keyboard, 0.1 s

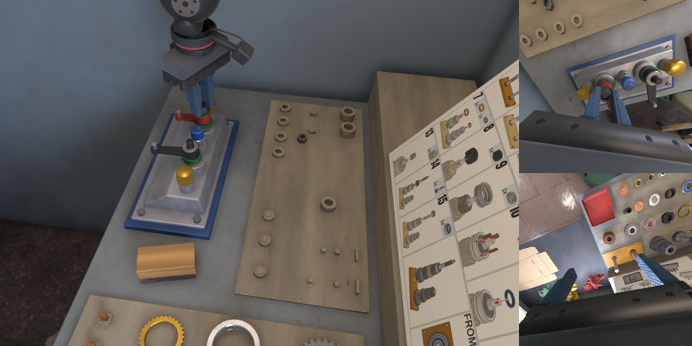R -131 200 -333, 0 100 0, 26 0 97, 110. L -92 470 564, 0 100 1, -62 0 -78, 18. Base. Camera 601, 2 76 65, 100 -2 0

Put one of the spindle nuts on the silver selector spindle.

L> e5 x18
